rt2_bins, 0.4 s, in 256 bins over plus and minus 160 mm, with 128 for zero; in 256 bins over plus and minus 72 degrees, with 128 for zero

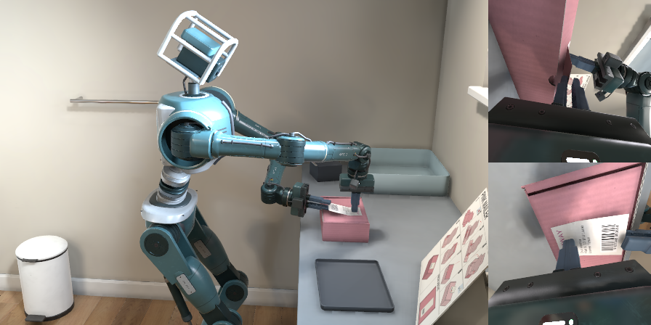R 579 -19 883, -1 11 -99, -100 -2 0, 0. L 485 -19 891, 97 -24 -7, 7 -2 100, 10. Base. Camera 389 -1756 1599, -10 95 -31, 99 11 0

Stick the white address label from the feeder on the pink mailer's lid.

0 128 128 128 128 128 128 255 108 132 129 128 129 128 232 128 128 128
